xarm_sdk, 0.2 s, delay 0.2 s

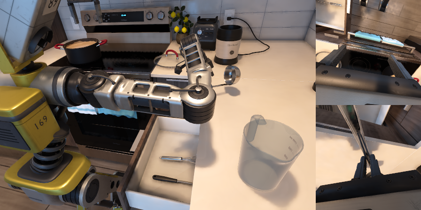R 353 -541 975, 22 -36 -91, 88 48 2, 12. L 404 -4 1235, 0 0 -100, 0 100 0, 110. Camera -374 -545 1382, 78 26 -57, 26 -96 -8
right.set_servo_cartesian([353.2, -540.9, 974.9, 178.7, 24.7, 118.0])
right.set_gripper_position(90)
left.set_servo_cartesian([403.6, -4.2, 1235.2, -180.0, 0.0, -180.0])
left.set_gripper_position(850)

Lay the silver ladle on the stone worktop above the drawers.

right.set_servo_cartesian([337.3, -641.1, 968.0, 179.4, 25.2, 117.8])
right.set_gripper_position(0)
left.set_servo_cartesian([403.7, -4.0, 1235.3, -180.0, 0.1, -179.9])
